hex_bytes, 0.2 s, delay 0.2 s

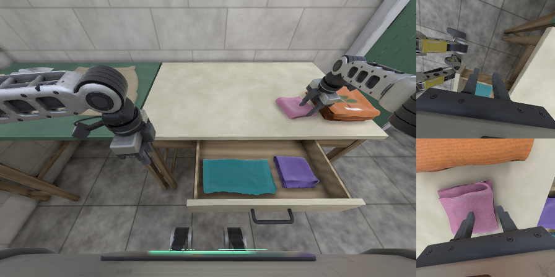R 446 413 494, -1 98 19, 20 19 -96, 51. L -173 342 207, 0 100 0, -8 0 100, 30. Base. Head 0 52. Camera 1237, 0 79 62, 100 0 0

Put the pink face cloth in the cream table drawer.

7FC8048538008008008A7800800800800800800B97800800800800800
